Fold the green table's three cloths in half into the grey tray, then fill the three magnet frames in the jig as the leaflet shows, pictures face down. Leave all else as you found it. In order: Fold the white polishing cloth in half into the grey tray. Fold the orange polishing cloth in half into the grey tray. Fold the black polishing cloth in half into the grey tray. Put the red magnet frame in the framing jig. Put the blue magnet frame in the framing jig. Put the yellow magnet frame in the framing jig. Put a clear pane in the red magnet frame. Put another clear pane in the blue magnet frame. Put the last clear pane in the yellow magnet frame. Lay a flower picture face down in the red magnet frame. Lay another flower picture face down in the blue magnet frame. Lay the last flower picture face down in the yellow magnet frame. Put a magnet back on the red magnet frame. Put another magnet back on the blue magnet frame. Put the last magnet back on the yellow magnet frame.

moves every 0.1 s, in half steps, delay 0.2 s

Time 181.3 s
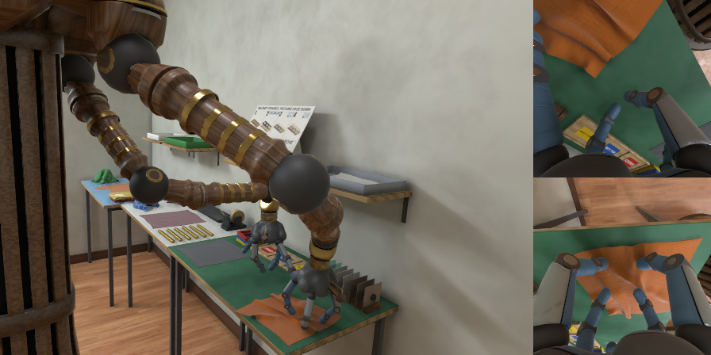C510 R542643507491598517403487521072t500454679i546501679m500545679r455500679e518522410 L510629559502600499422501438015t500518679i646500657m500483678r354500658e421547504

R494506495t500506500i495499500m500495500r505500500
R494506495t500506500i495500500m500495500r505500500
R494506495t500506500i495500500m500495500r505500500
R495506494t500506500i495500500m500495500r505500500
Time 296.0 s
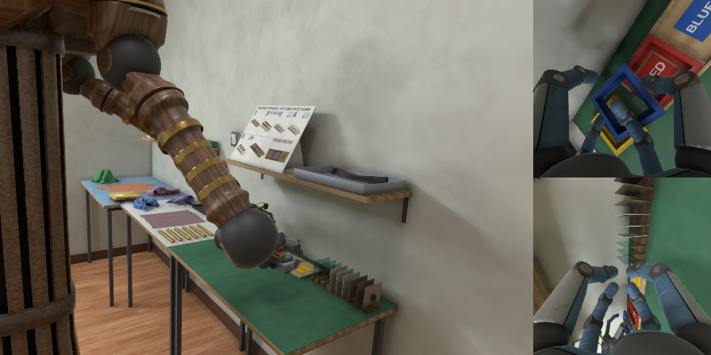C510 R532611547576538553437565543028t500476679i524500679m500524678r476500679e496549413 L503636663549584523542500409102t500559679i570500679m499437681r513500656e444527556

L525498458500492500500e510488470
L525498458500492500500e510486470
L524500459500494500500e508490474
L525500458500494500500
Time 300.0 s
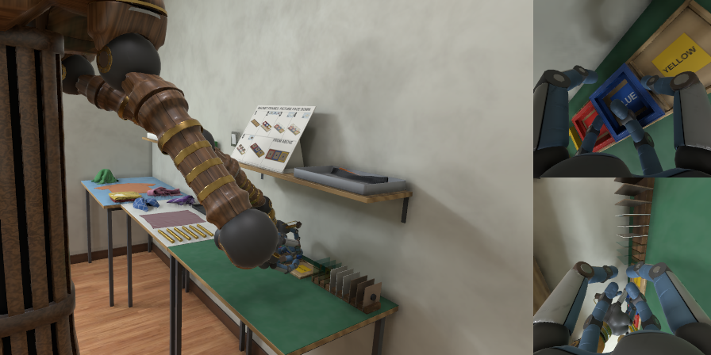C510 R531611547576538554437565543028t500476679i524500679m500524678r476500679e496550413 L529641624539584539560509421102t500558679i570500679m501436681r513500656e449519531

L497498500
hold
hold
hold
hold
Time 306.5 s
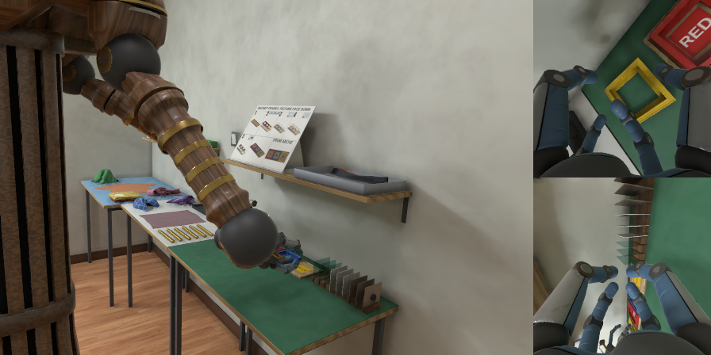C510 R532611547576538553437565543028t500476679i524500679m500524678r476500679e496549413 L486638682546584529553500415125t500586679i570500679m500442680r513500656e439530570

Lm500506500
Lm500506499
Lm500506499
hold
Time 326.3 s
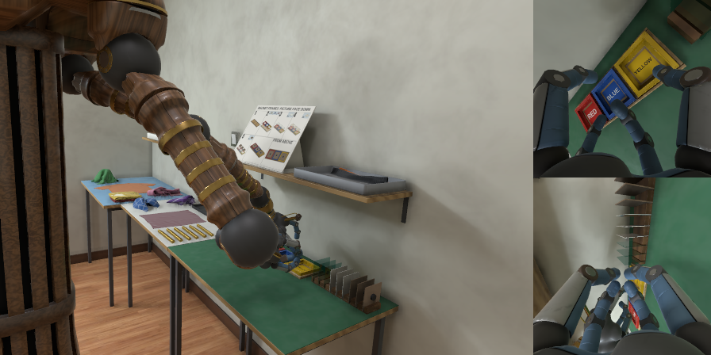C510 R533611548576537553438565543018t500482679i519500679m500519679r482500679e497550414 L522626607540583539559510420123t500583679i570500679m500440679r513500656e446510505

R501498512502502499500 L419476530498496501500
R501498512503504498500 L419476533498494501500
R501498512 L421474531497494500500
R501498514500504497500 L420472534496494501500
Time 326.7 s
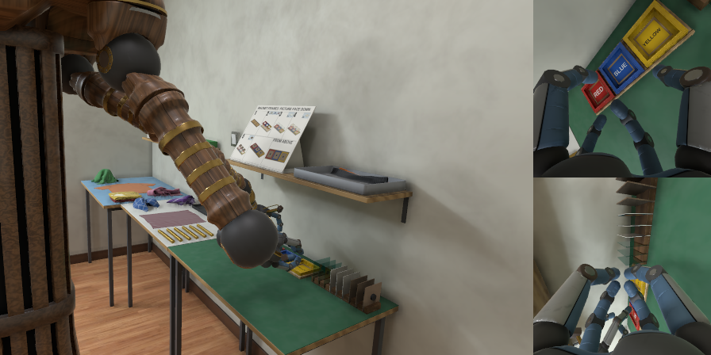C510 R534611550577536552439566544018t500481679i519500679m500519679r482500679e496552417 L505620613538583539561509421123t500583679i570500679m500440679r513500656e443513499

R501496514502504496500 L421472536496494501500
R499496516502504496500 L423474537496492501500
R502498516500504497500 L423474537496492501500
R502498516500506497500 L424474539497494500500
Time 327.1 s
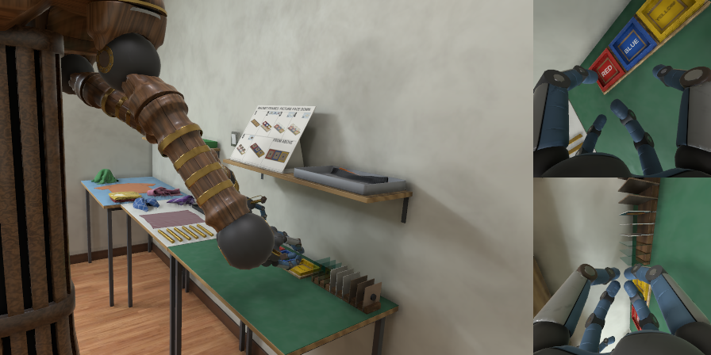C510 R534611552579534551441566546018t500481679i519500679m500519679r482500679e495554420 L490615619537584539564507423123t500583679i570500679m500440679r513500656e442514499

R499498516502506496500 L424474539497494500500
R498496517502504496500 L424474539496492501500e515496532
R502496516502504496500 L422474540496492501500e519492538
R502498516503504498500 L423474542496492501500e516498541
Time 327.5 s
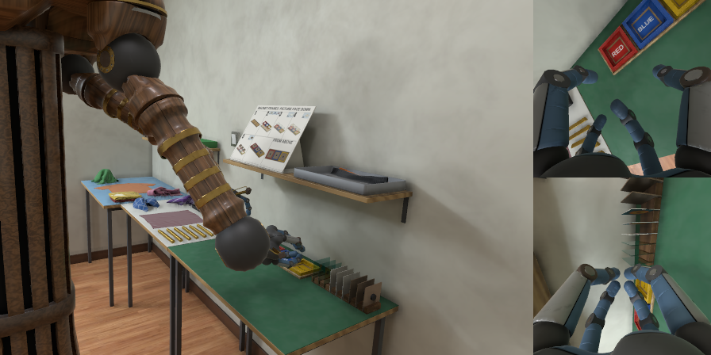C510 R535611556582532548445567549018t500481679i519500679m500519679r482500679e492557425 L471608629535585538568505427123t500583679i570500679m500440679r513500656e444515504

R501498514502504499500 L425476543496490501500
R503498513500504497500e486512518 L426476542496490501500
R503498513 L426476542496492501500
R503498513500502497500 L426476545496492501500
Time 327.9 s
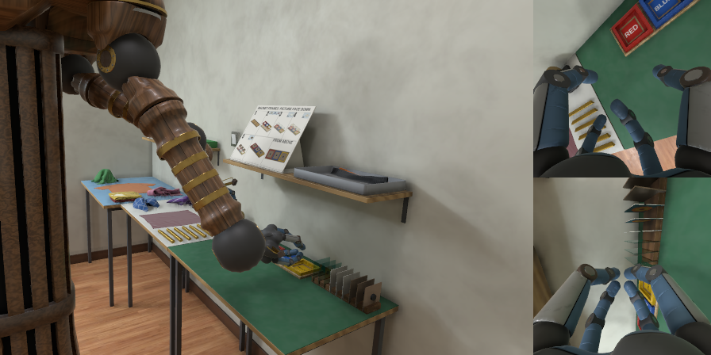C510 R536611560584530545448568552018t500481679i519500679m500519679r482500679e490560429 L454603638532587538573503431123t500583679i570500679m500440679r513500656e447515513

R504500512500504497500 L426476545496490501500
R504500512 L426478545496490501500
R505498509502502499500 L426478545497490502500
R505498509503502498500 L426478545497490502500
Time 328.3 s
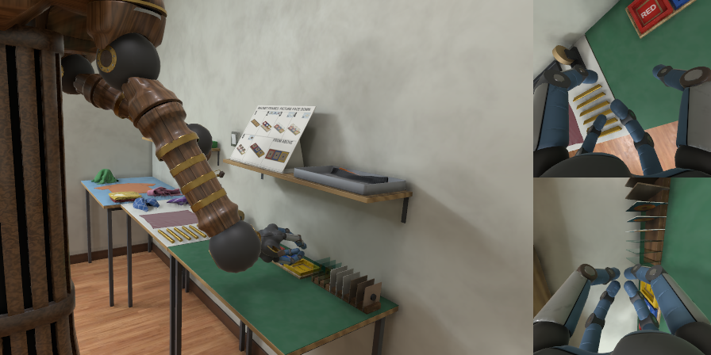C510 R538611562585528543450568553018t500481679i519500679m500519679r482500679e488562433 L439598647529588537577501437123t500583679i570500679m500440679r513500656e449516526

R505498509 L426478545496490501500
R505500509 L426478548496490501500e506498579
R506500508499502498500 L426480548497490502500
R506500508 L428480548497490502500
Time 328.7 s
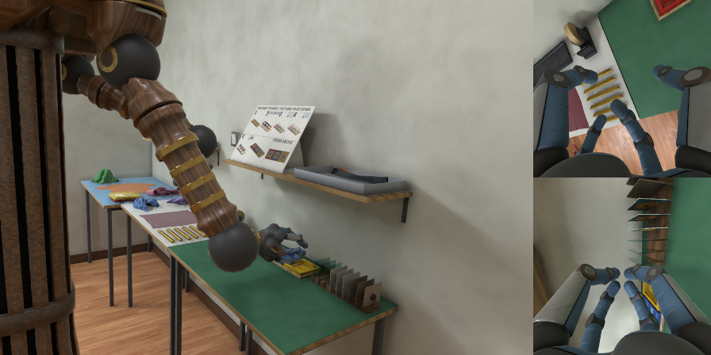C510 R540611565586527543451568555018t500481679i519500679m500519679r482500679e488563435 L422593657525590536582500442123t500583679i570500679m500440679r513500656e450517542

R506500508502502499500 L427480546496488501500
R505500506 L426480548496488501500
R505500506 L426480548497490502500
R506500505 L428480548497490502500e486494579
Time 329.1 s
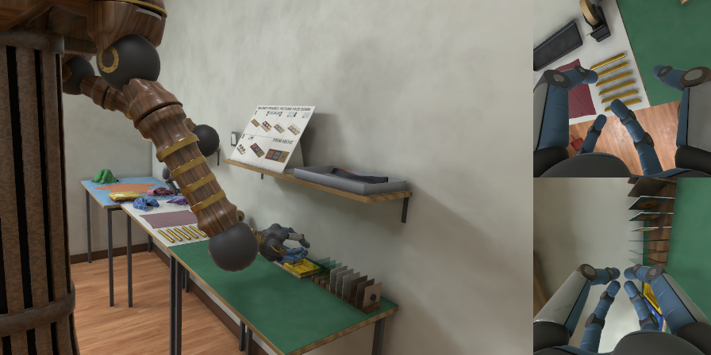C510 R541611566587526542453568555018t500481679i519500679m500519679r482500679e488563437 L409589666522591535586499448123t500583679i570500679m500440679r513500656e449517555

R506500505 L428480548497488502500
R506500505 L428480548497488502500
R506502505 L428480548497488502500
R508502504 L430482547497488502500
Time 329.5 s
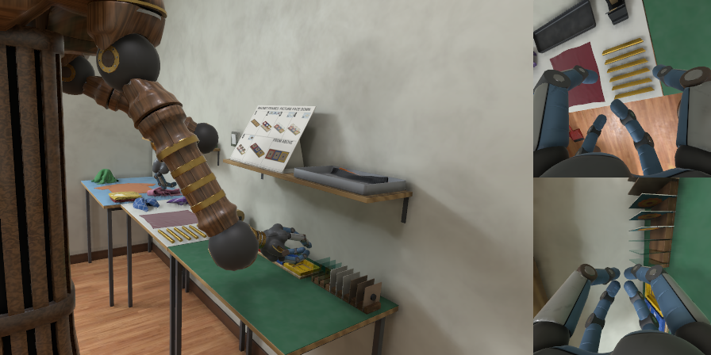C510 R543612568587526542453568556018t500481679i519500679m500519679r482500679e488563439 L393585677517592534590499456123t500583679i570500679m500440679r513500656e446516573

R508500504 L438484541497490502500
R507500502 L449486535498492501500e478490553
R504500502 L463488524500494500500e484490538
L474490515500496500500e490494523
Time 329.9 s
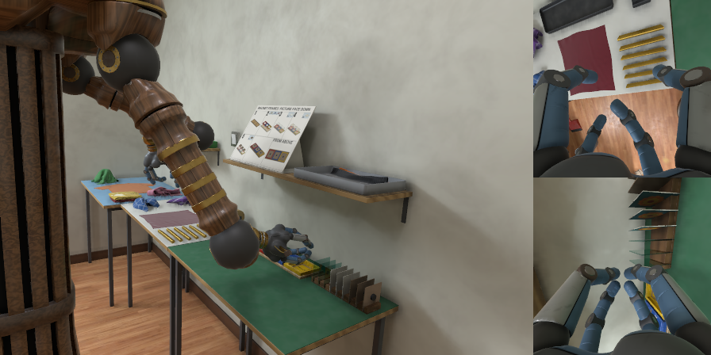C510 R545613569587526542453568556018t500481679i519500679m500519679r482500679e488563440 L376581688513594532593499464123t500583679i570500679m500440679r513500656e438515592

hold
R500498497 L496498501
L499498498501500502500
hold
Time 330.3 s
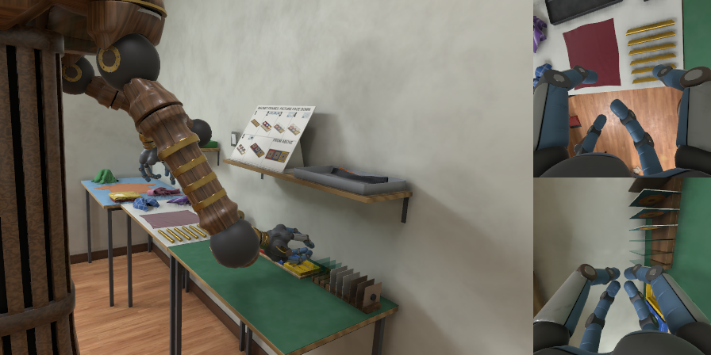C510 R546613569587526542453568556018t500481679i519500679m500519679r482500679e488563440 L372580691512594532594499466123t500583679i570500679m500440679r513500656e437514596

hold
hold
L500500497
R499498496 L502500496
L502500496
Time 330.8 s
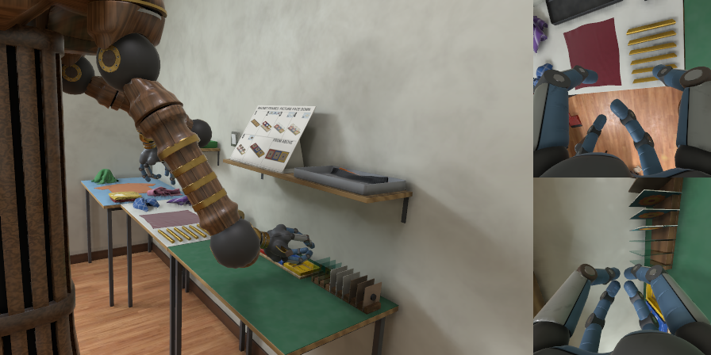C510 R546613569587526542453568556018t500481679i519500679m500519679r482500679e488563440 L372580692511594532594500466123t500583679i570500679m500440679r513500656e437514595

hold
hold
hold
R497506500e495512506 L499506498e501506502
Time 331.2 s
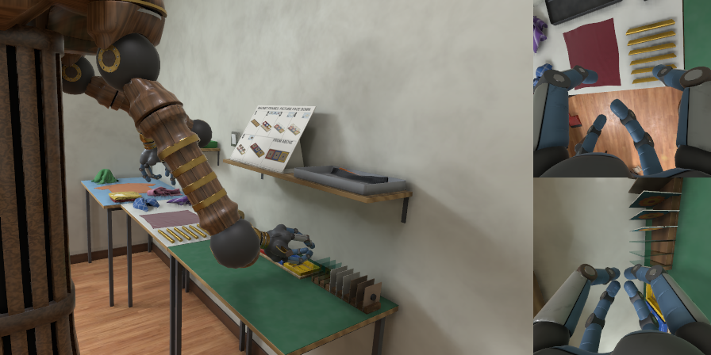C510 R546613569587526542453568556018t500481679i519500679m500519679r482500679e488563440 L372580691511594532594500466123t500583679i570500679m500440679r513500656e437514595

R497520500e495526506 L499520498e501520502
R499534498e498538507 L499536498e500536500
R500546497e501542507 L499546498e499544498
R500548497e499542508 L499546498e499546498
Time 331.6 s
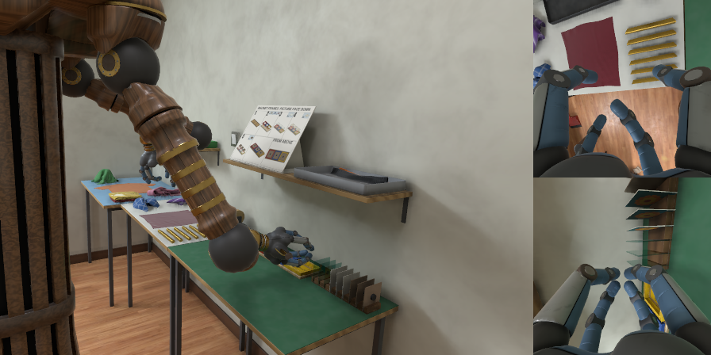C510 R546616569587526542453568556018t500481679i519500679m500519679r482500679e488566440 L372584691512594532594500466123t500583679i570500679m500440679r513500656e437516595

R499542498e501540507 L499540498e499542498
R499536498e501540507 L499536498e500540500
R499534498e499540506 L499536498e500540500
R499532498e501540504 L499534498e500538500
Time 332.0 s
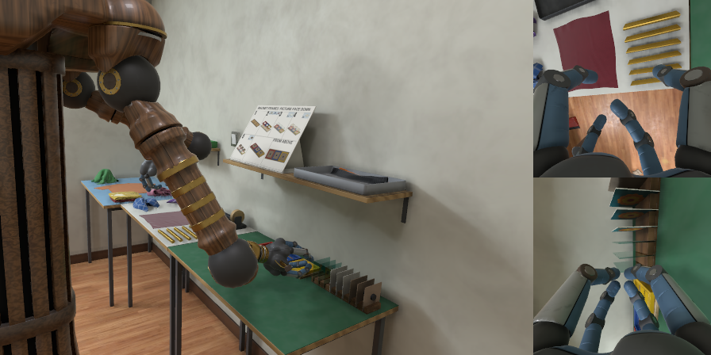C510 R546627569587526542453568556018t500481679i519500679m500519679r482500679e487575441 L373594691512594532594500466123t500583679i570500679m500440679r513500656e437526594

R499522498e504536502 L499524498e502532503
R499508498e502520503
Re502504506
hold
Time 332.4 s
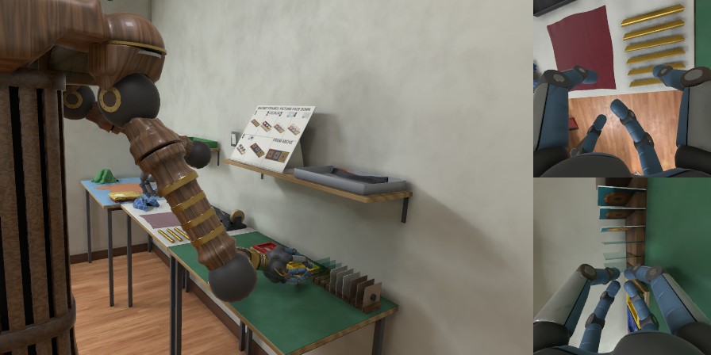C510 R546633569587526542453568556018t500481679i519500679m500519679r482500679e488584440 L372600691511594532594500466123t500583679i570500679m500440679r513500656e437534595

hold
hold
R502500499
R503502498
R506504498
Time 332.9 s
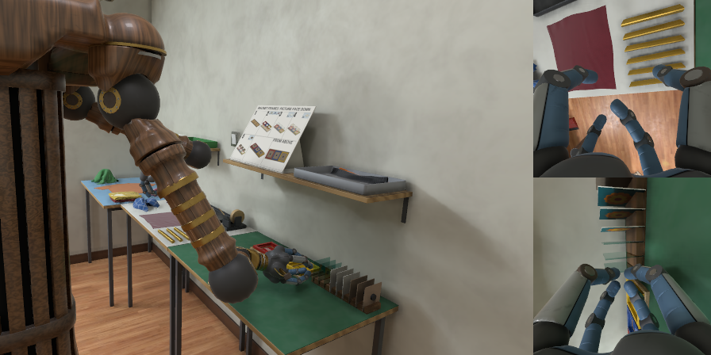C510 R546633569587526542453568556018t500481679i519500679m500519679r482500679e488583440 L372600691511594532594500466123t500583679i570500679m500440679r513500656e437534595

R507504499
R510506503
R512506503
R512504506
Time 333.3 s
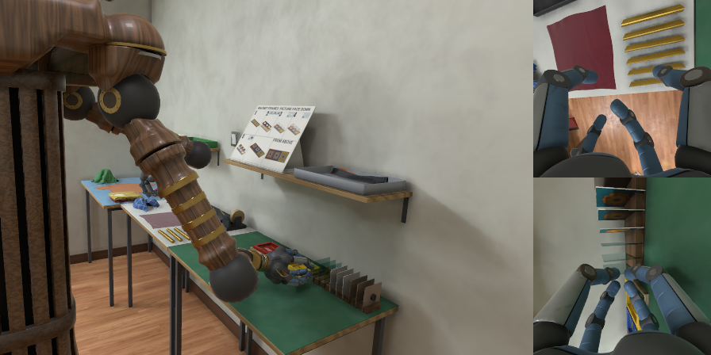C510 R547634569587526542453568556018t500481679i519500679m500519679r482500679e488583440 L372600691511594532594500466123t500583679i570500679m500440679r513500656e437534595

R512502506
R512500506
R513498507
R511498507
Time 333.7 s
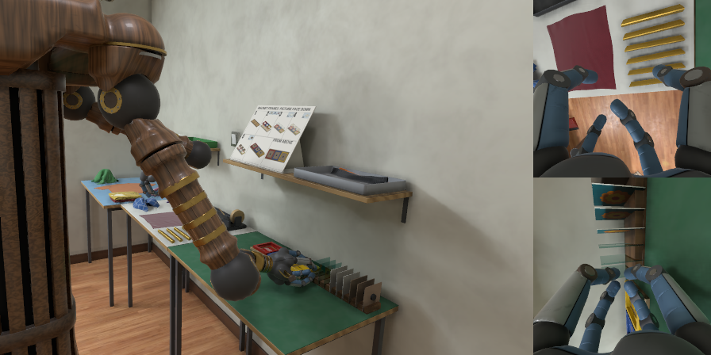C510 R551635571587526542453568556018t500481679i519500679m500519679r482500679e489583443 L373600691511594532594500466123t500583679i570500679m500440679r513500656e437534595

R506498505
R505498504
R504498502
hold
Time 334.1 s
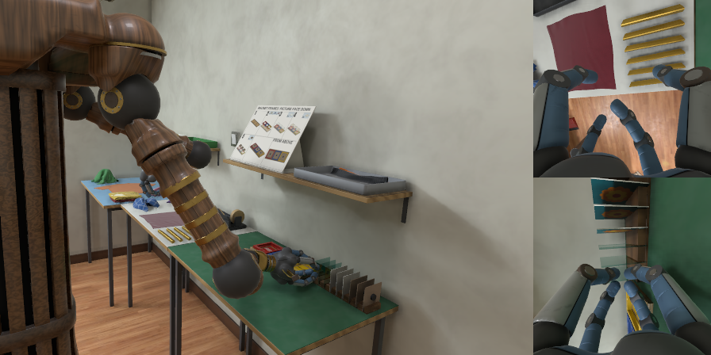C510 R553635572587526542453568556018t500481679i519500679m500519679r482500679e490583444 L373600691511594532594500466123t500583679i570500679m500440679r513500656e437534595

hold
hold
Rt500505500i495500500m500494500r505500500
R499498498500498500500
R499498498500494500500t500505500i495500500m500494499r505500500
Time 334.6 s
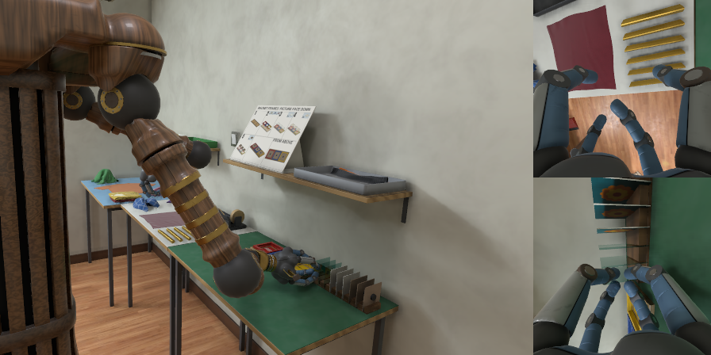C510 R554635573587526542453568556016t500482679i518500679m500518679r482500679e490583445 L372600691511594532594500466123t500583679i570500679m500440679r513500656e437534595

R500498497502492499500t500505500i499500499m500493499
R500498497502490499500t500499500i500500499r500500499
R502498496500488500500t500504497i492500496m500493496r508500496
R502498496500490500500t500508495i485501493m501488492r514500492
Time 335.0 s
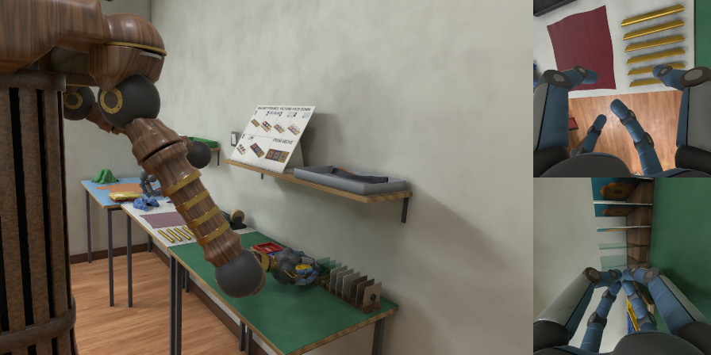C510 R553635573585525547450568553007t500486680i516499679m499512680r485500680e492581442 L372600691512594532594500466123t500583679i570500679m500440679r513500656e437534595

R500500497500492500500t500511494i484501492m501486491r516500491
R500500497500494500500t500508495i489501494m501489493r512500493
R500498497500496500500t500507496
Rm501488493r512499494
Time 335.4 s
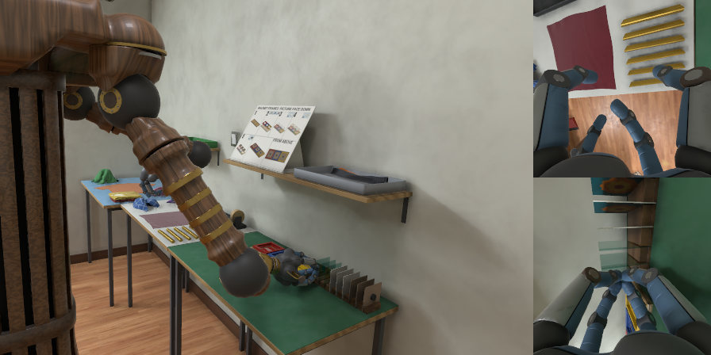C510 R554635573582526552447568550005t500487678i512499678m499511679r488501678e494579439 L373600691511594532594500466123t500583679i570500679m500440679r513500656e437534595

R499498498500498500500i490502495
hold
hold
hold
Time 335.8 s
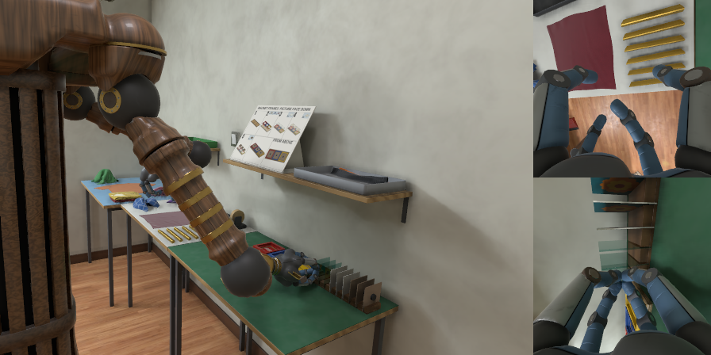C510 R554635572581526553446568549005t500487678i512499678m499512679r488501678e495578438 L373600691511594532594500466123t500583679i570500679m500440679r513500656e437534595

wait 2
R497490500
R496480498i491503495r512498493
R495466496
R491458502499500498500
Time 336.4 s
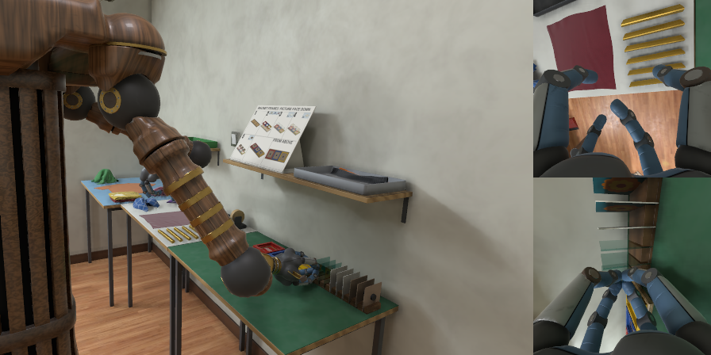C510 R554634573581526553446568549005t500487678i512499678m499512679r488501678e495578438 L373600691511594532594500466123t500583679i570500679m500440679r513500656e437534595

R479458516492498496500
R467464533486496495500
R462474545481494495500
R461482551475492491500
